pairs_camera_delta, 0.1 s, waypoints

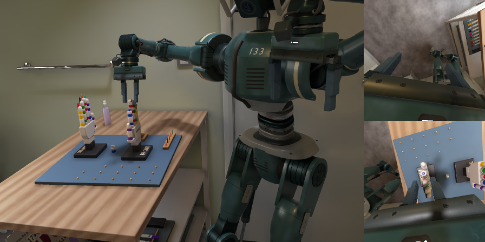R -191 -80 1261, 2 100 5, -98 1 18, 32. L 226 -44 647, 7 95 32, -58 -22 78, 110. Base. Camera 552, -7 -95 -32

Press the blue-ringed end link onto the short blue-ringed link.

R: position x=-11 y=-35 z=-8 rotation rx=+1.1 ry=+8.0 rz=+2.5 | L: position x=+0 y=+1 z=+0 | base forward=+0 left=+0 turn_left=+0.0
